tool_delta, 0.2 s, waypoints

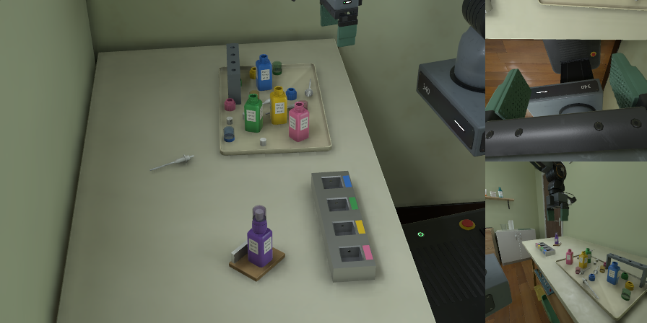R 184 807 1604, 0 100 0, -26 0 97, 94. Base. Camera 1082, -2 58 81, 100 3 0

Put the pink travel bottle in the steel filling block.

R500500531
